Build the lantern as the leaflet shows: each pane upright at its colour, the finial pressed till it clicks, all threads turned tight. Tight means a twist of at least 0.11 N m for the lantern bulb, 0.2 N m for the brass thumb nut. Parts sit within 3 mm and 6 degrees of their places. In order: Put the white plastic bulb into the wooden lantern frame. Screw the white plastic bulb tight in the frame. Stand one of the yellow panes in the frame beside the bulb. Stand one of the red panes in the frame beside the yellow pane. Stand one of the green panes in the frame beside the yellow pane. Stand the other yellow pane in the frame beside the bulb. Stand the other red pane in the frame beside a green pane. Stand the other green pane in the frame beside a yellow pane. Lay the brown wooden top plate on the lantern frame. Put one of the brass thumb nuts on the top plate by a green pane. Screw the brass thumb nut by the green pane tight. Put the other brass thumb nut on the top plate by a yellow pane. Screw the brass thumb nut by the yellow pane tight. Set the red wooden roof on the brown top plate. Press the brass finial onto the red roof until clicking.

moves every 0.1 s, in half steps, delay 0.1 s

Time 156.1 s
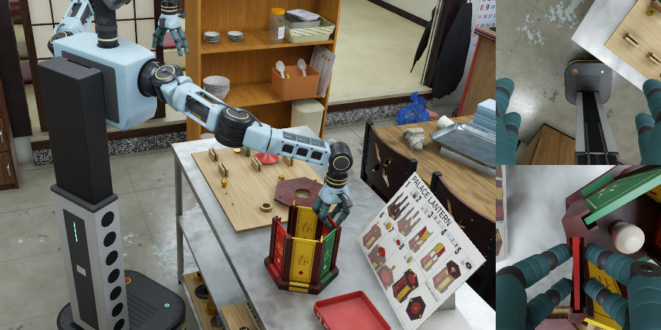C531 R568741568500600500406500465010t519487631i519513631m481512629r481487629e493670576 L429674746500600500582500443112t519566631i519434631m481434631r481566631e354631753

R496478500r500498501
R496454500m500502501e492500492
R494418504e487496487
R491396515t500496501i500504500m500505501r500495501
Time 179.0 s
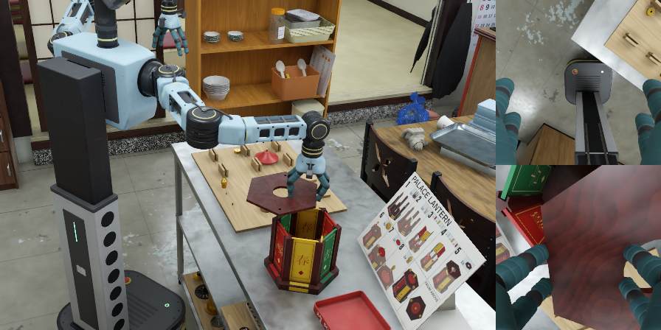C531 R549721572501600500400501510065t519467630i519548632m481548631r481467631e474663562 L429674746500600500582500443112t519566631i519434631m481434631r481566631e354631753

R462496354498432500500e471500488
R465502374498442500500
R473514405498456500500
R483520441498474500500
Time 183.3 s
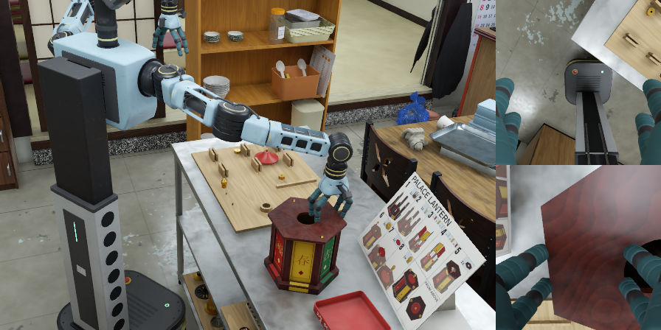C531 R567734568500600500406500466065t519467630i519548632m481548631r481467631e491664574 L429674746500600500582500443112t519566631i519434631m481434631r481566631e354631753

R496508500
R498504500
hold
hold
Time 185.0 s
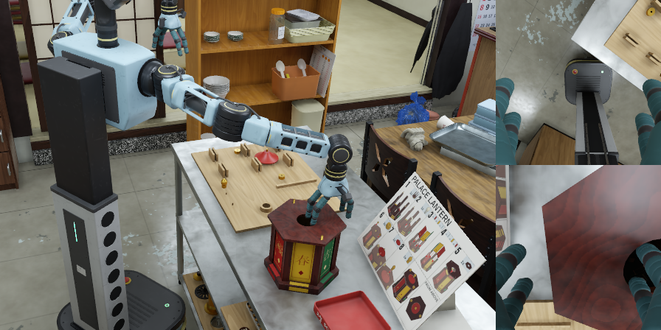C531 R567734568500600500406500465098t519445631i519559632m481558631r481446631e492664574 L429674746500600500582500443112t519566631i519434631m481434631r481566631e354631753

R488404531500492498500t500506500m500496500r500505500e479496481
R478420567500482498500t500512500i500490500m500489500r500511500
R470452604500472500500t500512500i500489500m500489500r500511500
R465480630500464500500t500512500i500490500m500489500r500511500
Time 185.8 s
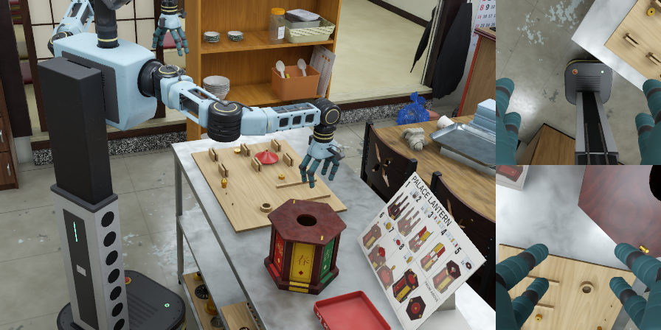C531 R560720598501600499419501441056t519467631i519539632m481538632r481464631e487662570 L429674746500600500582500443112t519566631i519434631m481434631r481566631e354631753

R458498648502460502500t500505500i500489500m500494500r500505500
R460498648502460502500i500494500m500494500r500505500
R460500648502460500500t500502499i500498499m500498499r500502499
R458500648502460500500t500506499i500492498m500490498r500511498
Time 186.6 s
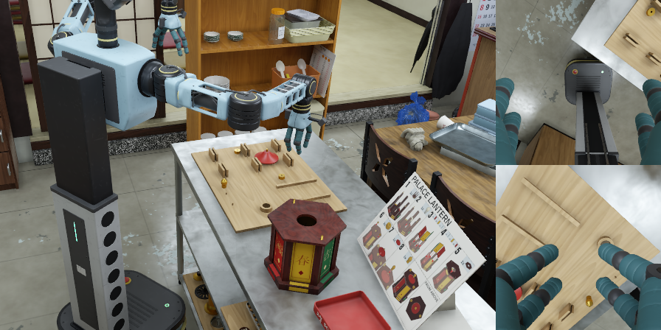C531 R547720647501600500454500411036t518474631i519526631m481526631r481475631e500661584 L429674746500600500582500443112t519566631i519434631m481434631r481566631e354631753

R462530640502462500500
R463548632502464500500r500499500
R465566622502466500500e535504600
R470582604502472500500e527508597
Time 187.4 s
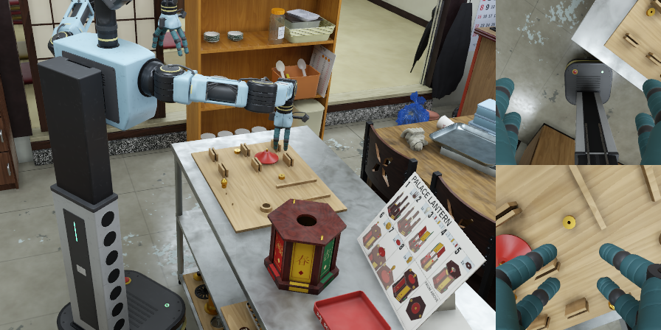C531 R538742685500600500487500401037t519473631i519527631m481526631r481474631e512663615 L429674746500600500582500443112t519566631i519434631m481434631r481566631e354631752

R491616521
R495602510502496498500
R496580504
R498548500
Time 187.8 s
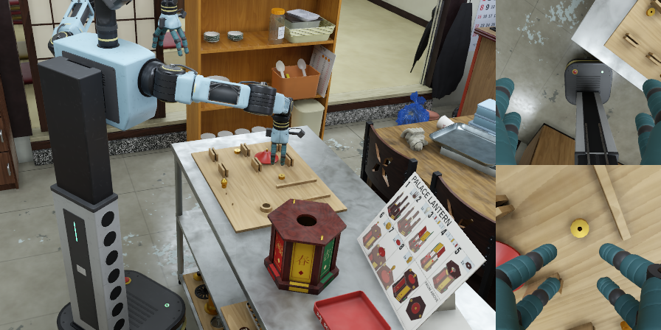C531 R537760689500600500491500400037t519473631i519527631m481526631r481474631e512670624 L429674746500600500582500443112t519566631i519434631m481434631r481566631e354631752

R498522498
hold
hold
hold
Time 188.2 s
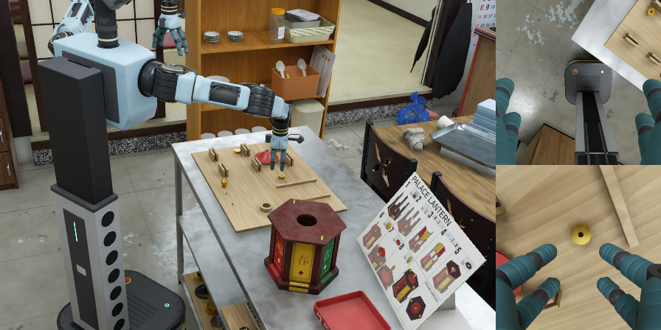C531 R537765689501600501491501400037t519473631i519527631m481526631r481474631e512672626 L429674746500600500582500443112t519566631i519434631m481434631r481566631e354631752

hold
hold
hold
R500498498
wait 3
R498500496500490500500
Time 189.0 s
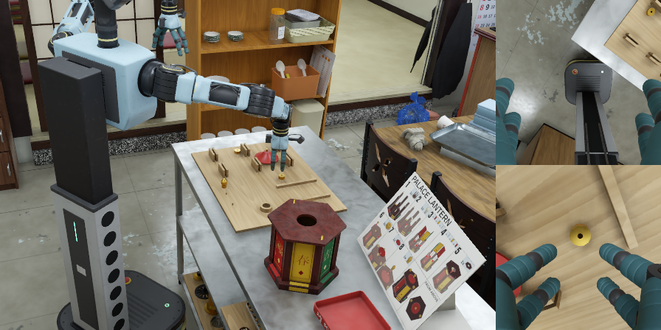C531 R537765689501600501491501400037t519473631i519527631m481526631r481474631e512672626 L429674746500600500582500443112t519566631i519434631m481434631r481566631e354631752

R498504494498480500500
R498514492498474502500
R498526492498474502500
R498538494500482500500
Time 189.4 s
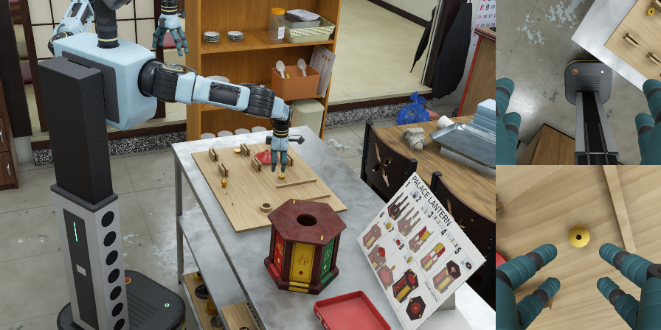C531 R537766688500600500502500400037t519473631i519527631m481526631r481474631e512673626 L429674746500600500582500443112t519566631i519434631m481434631r481566631e354631752

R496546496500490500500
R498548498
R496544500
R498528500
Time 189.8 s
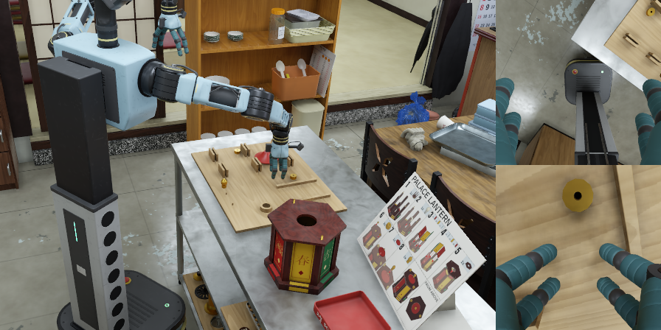C531 R537774688499600500508500400037t519473631i519527631m481526631r481474631e511676629 L429674746500600500582500443112t519566631i519434631m481434631r481566631e354631752

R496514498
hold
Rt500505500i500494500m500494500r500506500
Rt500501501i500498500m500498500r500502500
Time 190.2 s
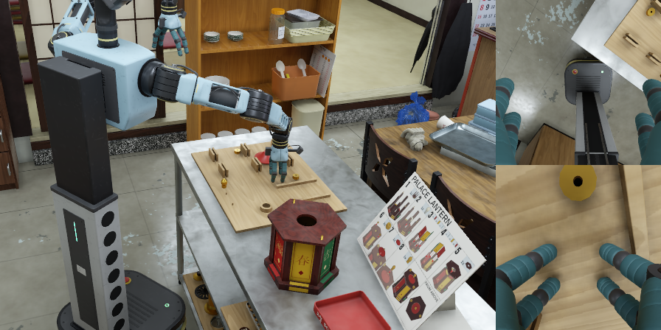C531 R537777688499600500508500400037t519473631i519527631m481526631r481474631e510678630 L429674746500600500582500443112t519566631i519434631m481434631r481566631e354631752

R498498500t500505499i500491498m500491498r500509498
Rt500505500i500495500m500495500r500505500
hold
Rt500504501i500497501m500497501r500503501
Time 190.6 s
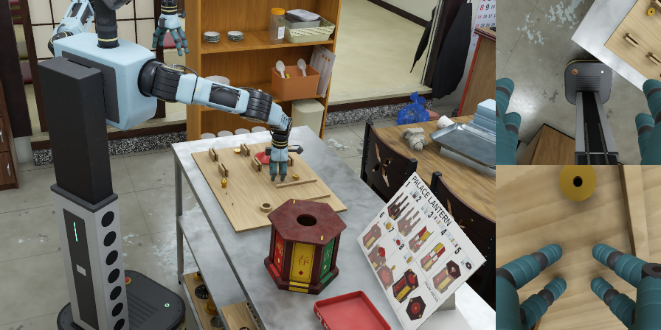C531 R537777688499600500508500400024t519479631i519520630m481519630r481481630e510679630 L429674746500600500582500443112t519566631i519434631m481434631r481566631e354631752

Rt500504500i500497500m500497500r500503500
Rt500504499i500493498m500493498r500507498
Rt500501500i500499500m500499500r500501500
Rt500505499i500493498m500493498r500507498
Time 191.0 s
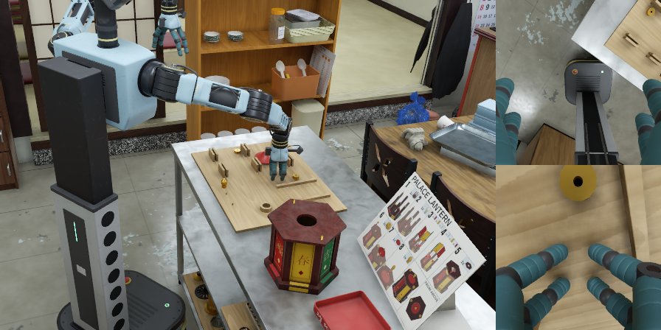C531 R537777688499600500508500400016t519484631i519515630m481515630r481485630e510679630 L429674746500600500582500443112t519566631i519434631m481434631r481566631e354631752

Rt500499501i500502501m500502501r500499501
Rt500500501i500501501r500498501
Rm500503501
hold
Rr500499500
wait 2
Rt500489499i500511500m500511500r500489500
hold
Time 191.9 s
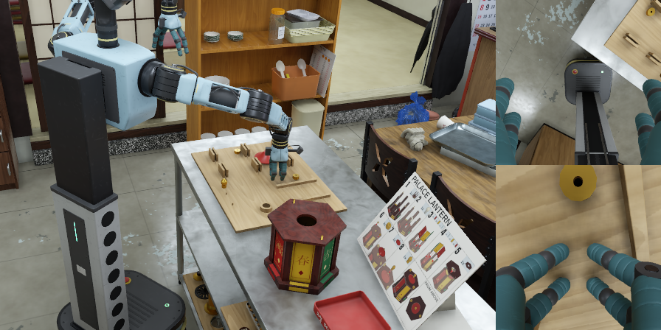C531 R537777688499600500508500400016t519484632i519516631m481516631r481484631e510679630 L429674746500600500582500443112t519566631i519434631m481434631r481566631e354631752

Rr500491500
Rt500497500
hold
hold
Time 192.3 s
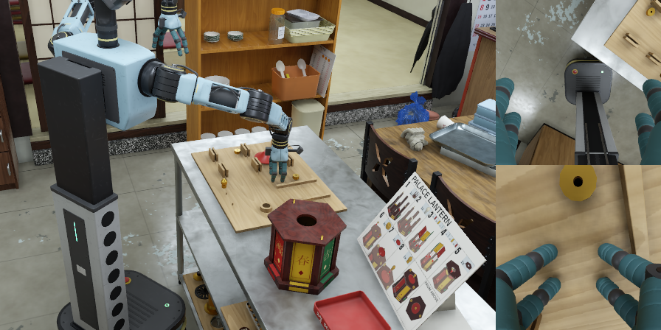C531 R537777688499600500508500400037t519474631i519526631m481526631r481474631e510679630 L429674746500600500582500443112t519566631i519434631m481434631r481566631e354631752

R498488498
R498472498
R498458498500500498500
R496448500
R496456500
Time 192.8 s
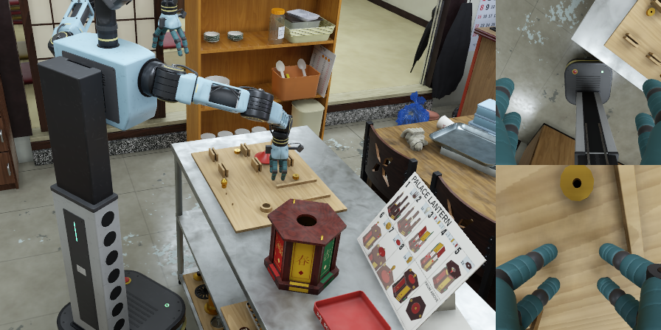C531 R537774688500600500508500400037t519474631i519527631m481526631r481474631e511677629 L429674746500600500582500443112t519566631i519434631m481434631r481566631e354631752

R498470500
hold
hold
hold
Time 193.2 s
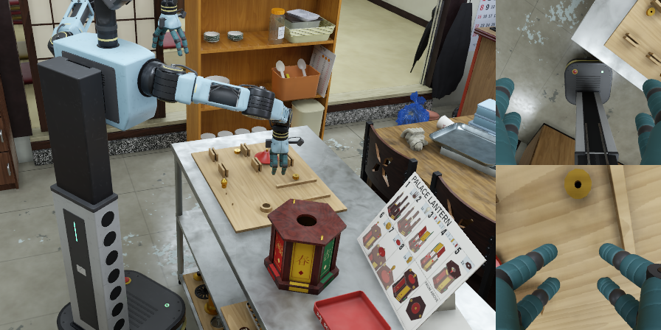C531 R537768688500600500508500400037t519474631i519527631m481526631r481474631e511674626 L429674746500600500582500443112t519566631i519434631m481434631r481566631e354631752

hold
R496480498t500488500i500511500m500512500r500488500
R496458498e503478490
R498424500i500510500m500510500r500490500e507464484
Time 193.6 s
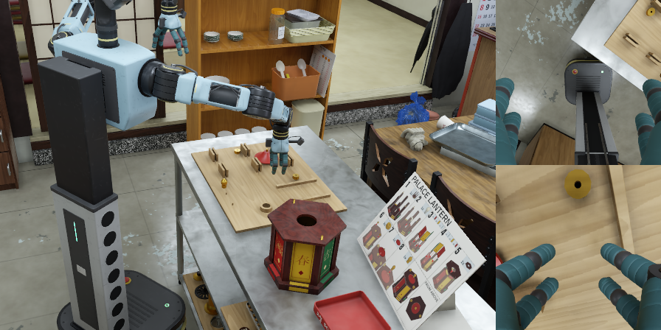C531 R537767688500600500508500400046t519468631i519531631m481531631r481469631e511674626 L429674746500600500582500443112t519566631i519434631m481434631r481566631e354631752

R498402500
R498404500t500499500
R498422498
R498452498
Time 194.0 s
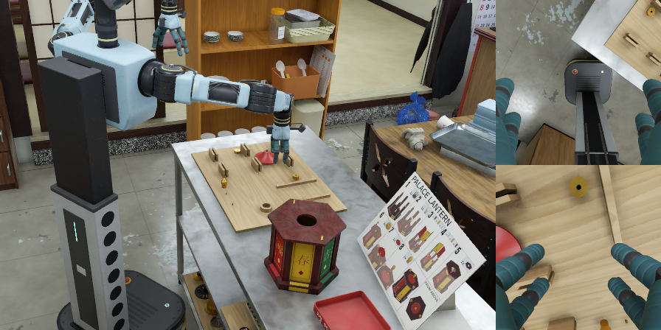C531 R537752688501600500508500400059t519462631i519537631m481538631r481462631e513668622 L429674746500600500582500443112t519566631i519434631m481434631r481566631e354631752

hold
hold
hold
hold
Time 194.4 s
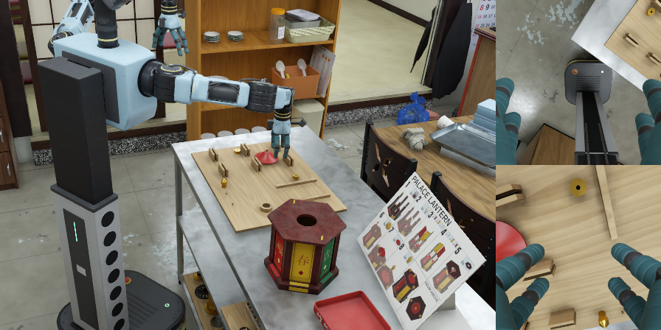C531 R537748688500600500508500400060t519462631i519538631m481538631r481462631e513666620 L429674746500600500582500443112t519566631i519434631m481434631r481566631e354631752

R506504502500512500500t500506500i500494500m500494500r500506500
R516514505500526500500t500501500i500498500m500498500r500502500
R533530510502548500500t500506499i500491499m500491499r500509499
R547544515502568500500t500505500i500495500m500495500r500505500
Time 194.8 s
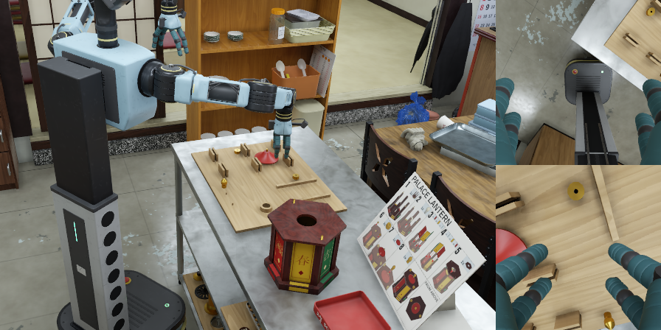C531 R539750688500600500499500400054t519465631i519535631m481535631r481465631e513666621 L429674746500600500582500443112t519566631i519434631m481434631r481566631e354631752

R557554517500582500500i500495500m500495500r500505500
R559558517500584500500t500505500i500495500m500496500r500505500
R547558513500568498500t500501500i500498500m500499500r500502500
R530552508500548498500t500506499i500491498m500491499r500509498
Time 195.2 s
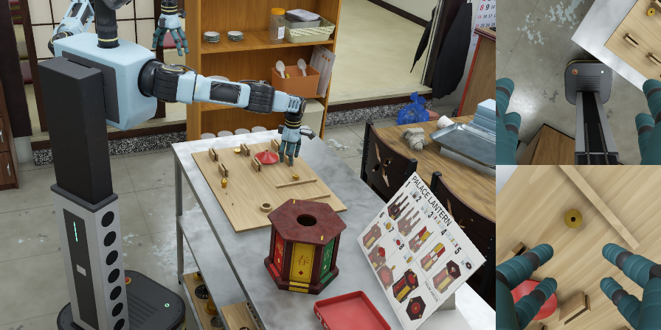C531 R549759691499600500456499410042t519471631i519529631m481529631r481471631e512671630 L429674746500600500582500443112t519566631i519434631m481434631r481566631e354631752

R514536503t500502500i500498500m500498500r500502500
Rt500505499i500493499m500493499r500507499
Rt500500501i500502501m500501501r500498501
hold
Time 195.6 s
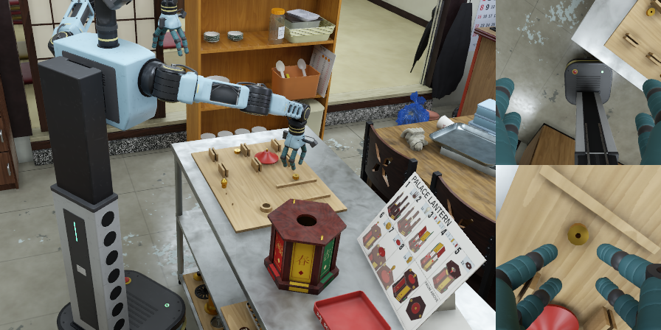C531 R552765692499600500443500418033t519475630i519524630m481524630r481476630e510676637 L429674746500600500582500443112t519566631i519434631m481434631r481566631e354631752

Rm500503501
hold
R496500498502496498500
R496502498502486498500
R496508496500480498500
R496520496500476500500
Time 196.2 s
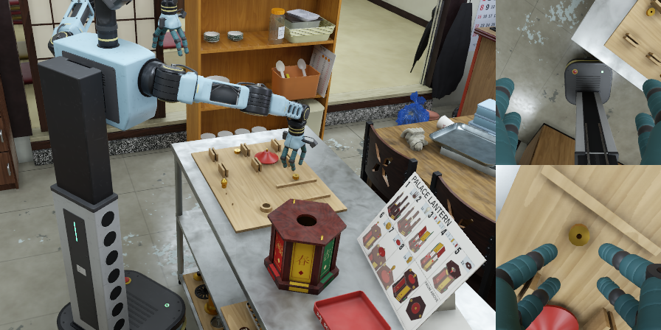C531 R552765692500600501445501417036t519474631i519526631m481526631r481474631e510676636 L429674746500600500582500443112t519566631i519434631m481434631r481566631e354631752

R496532496500482500500
R496542496
R496546498
R494546498
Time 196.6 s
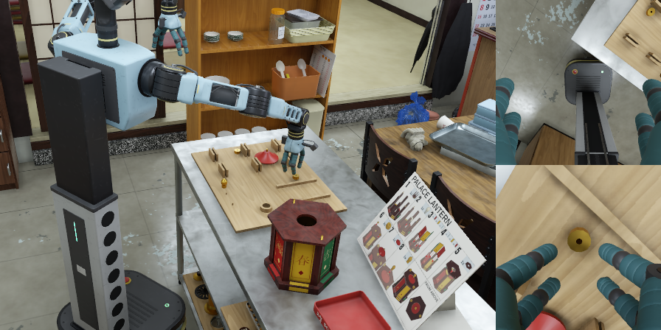C531 R552770691500600501454501411036t519474631i519526631m481526631r481474631e509679638 L429674746500600500582500443112t519566631i519434631m481434631r481566631e354631752

R496536498
hold
hold
hold
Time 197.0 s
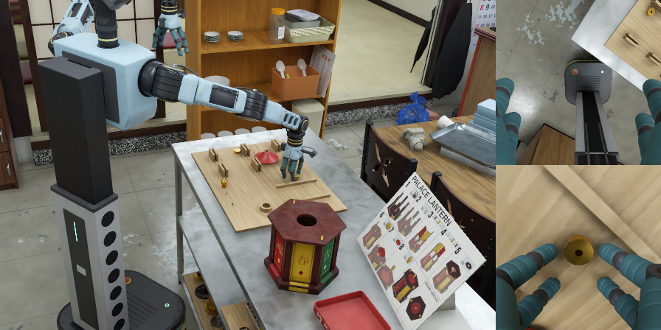C531 R552777691500600501455500411036t519474631i519526631m481526631r481474631e506683642 L429674746500600500582500443112t519566631i519434631m481434631r481566631e354631752

Rt500506500i500495500m500490500r500505500
hold
Rt500506500i500495500m500495500r500505500
Rt500506500i500495500m500495500r500505500
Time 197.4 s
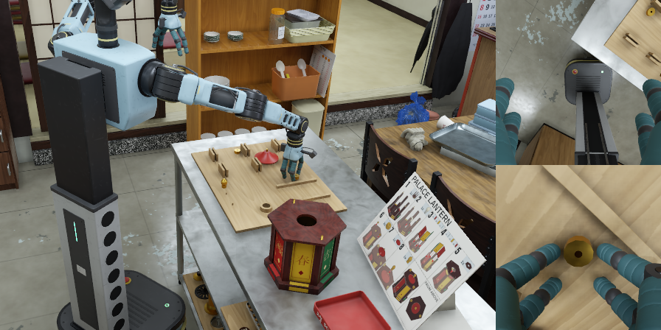C531 R552777691500600501455501411030t519478631i519523631m481521631r481477631e506683642 L429674746500600500582500443112t519566631i519434631m481434631r481566631e354631752

Ri500495500r500505500
Rt500501500i500499500m500498500r500501500
Rt500505498i500492497m500492497r500507498
Rt500510496i500484494m500486494r500513495
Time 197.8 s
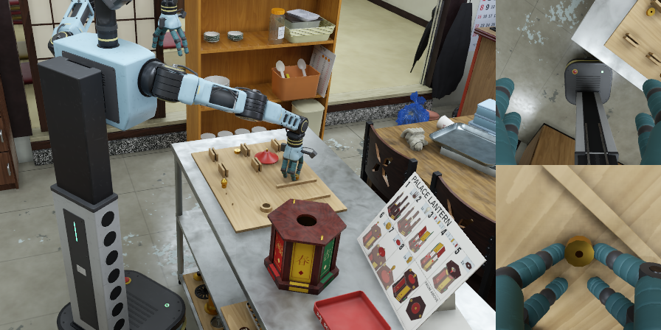C531 R552777691500600501455501411023t519481632i519520632m481516631r481481631e506683642 L429674746500600500582500443112t519566631i519434631m481434631r481566631e354631752

Rt500513495i500480492m500482492r500518493
Rt500512495m500487494r500513494
Rt500514495i500479492m500491496r500509496
Rt500513495i500480492m500493497
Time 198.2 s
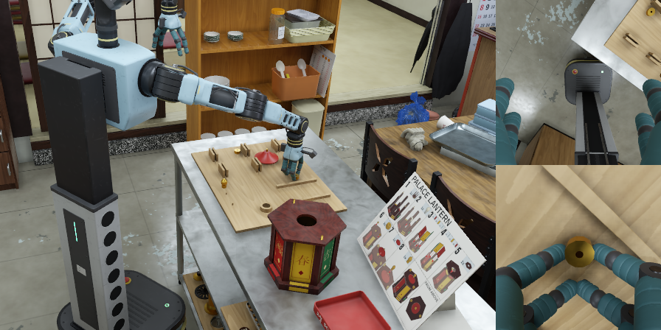C531 R552777691500600501455501411020t519483631i519519631m481505626r481493627e506683642 L429674746500600500582500443112t519566631i519434631m481434631r481566631e354631752

Rr500507497
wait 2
R496478498t500512496i500481493m500494498r500506498
R496454498
R498416498500498500500t500511496i500482493m500495497
R498384496t500510497i500483494m500496498r500505498
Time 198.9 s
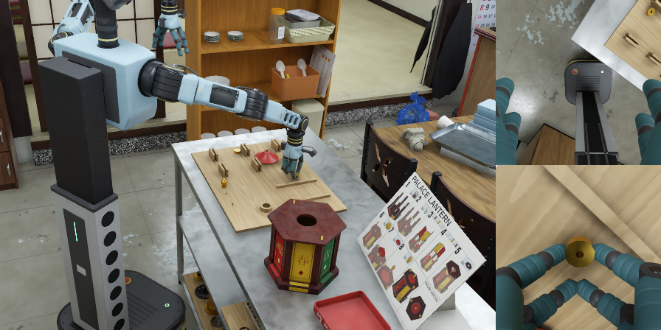C531 R552775691500600501455501411020t519483631i519519631m481504627r481492628e507682640 L429674747500600500582500443112t519566631i519434631m481434631r481566631e354631752

R498362492500496500500t500509497i500484494m500498498r500503498
R495352484500492500500i500485495m500498499r500502499e521426441
R494350470498486500500t500508497i500486495m500499499e515430437
R492352458498480500500t500509497
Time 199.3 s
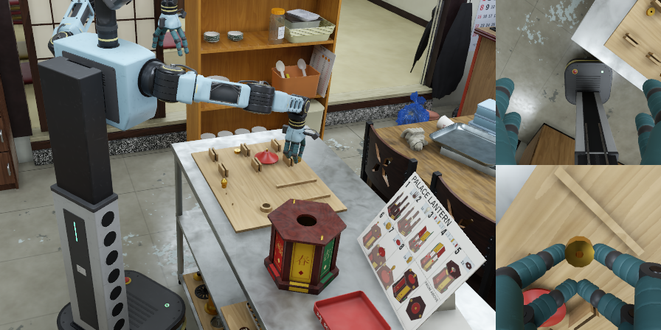C531 R552754690501600501457501410020t519483631i519519631m481505627r481492628e512670630 L429674746500600500582500443112t519566631i519434631m481434631r481566631e354631752

R491360440498474502500i500485495m500498499r500503499
R490370424498466502500t500510497i500484495m500496499
R489384406498456502500i500483494r500504498
R486398391500448500500i500484494
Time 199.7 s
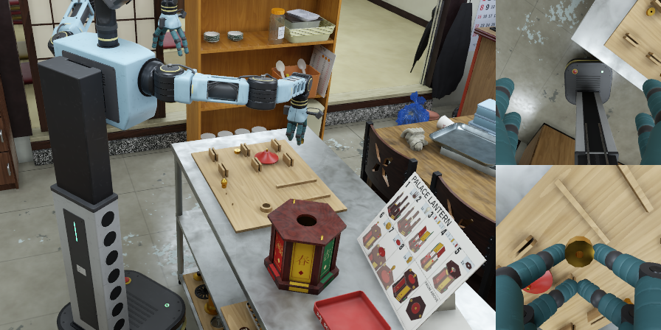C531 R551731682501600500469501405020t519483631i519519631m481505627r481492628e513661616 L429674746500600500582500443112t519566631i519434631m481434631r481566631e354631753

R485416377498442500500t500509497i500485495m500498499r500503499
R485432365498438500500t500508498i500487496m500499500r500501500
R484450359498434502500t500507498i500488496m500501500r500499500
R482464353498432502500t500506498i500489496m500502500r500499500
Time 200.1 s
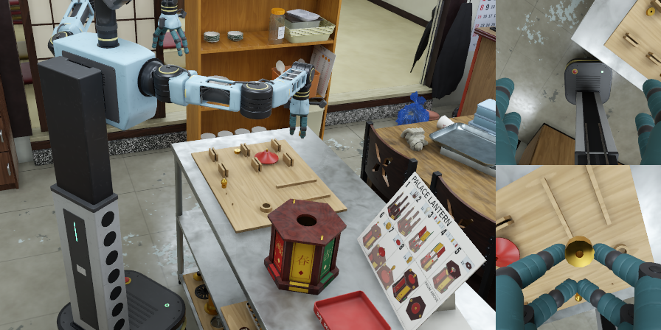C531 R549716663501600501500501400020t519483631i519519631m481505627r481492628e508659597 L429674746500600500582500443112t519566631i519434631m481434631r481566631e354631753

R482478351498430502500t500505498i500491497m500503501r500498501e433520404
R482488349498428500500i500492497m500503501r500497501e429522408
R482494349498428500500t500506498i500490497m500501500r500499500e425524418
R482496349498428500500t500509497i500486495m500496498r500503498e422524426
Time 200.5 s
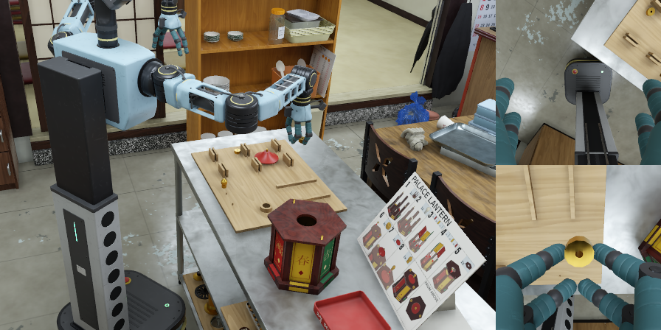C531 R547712638501600501538501408021t519482631i519519631m481508628r481490629e497662579 L429674746500600500582500443112t519566631i519434631m481434631r481566631e354631753

R482496349498428500500t500511497i500483494m500493497r500507497
R482498347498428502500t500511496i500482493m500492497r500508497
R484498347498428500500m500495498r500506498
R484498347498428500500t500509497i500484494m500497499r500503499e426508458
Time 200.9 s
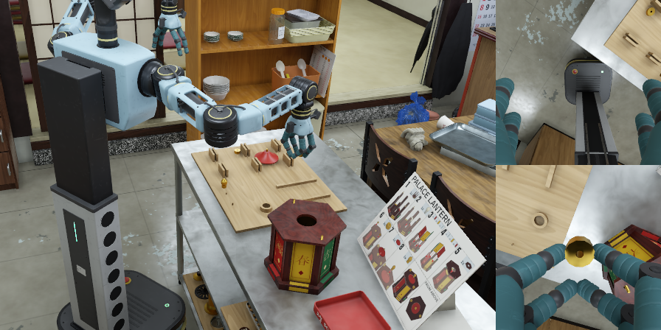C531 R544711613500600501572501431020t519483631i519519631m481505627r481492627e483665567 L429674746500600500582500443112t519566631i519434631m481434631r481566631e354631753

R482498349498430500500t500508497i500486495m500499499r500501499e432506466
R482500359498434500500t500507498i500487496m500499500r500501500e440504473
R486510389498448500500t500506498i500488496m500501500r500499500e457502482
R490520422498464500500t500507498e473500489
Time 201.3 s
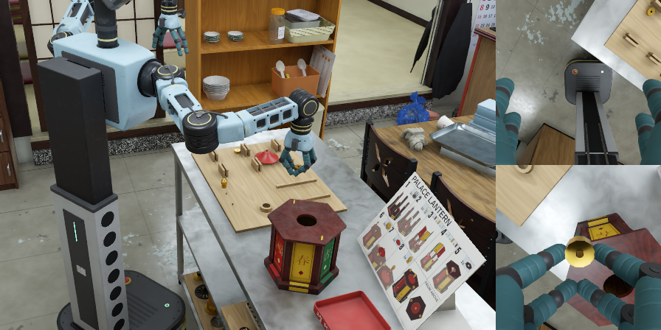C531 R542711589500600501594501465020t519483631i519519631m481505627r481492628e471666561 L429674746500600500582500443112t519566631i519434631m481434631r481566631e354631753

R494518456498480500500e486502495
Rm500499500r500501500
Ri500486495r500502499
Rt500508497m500498499
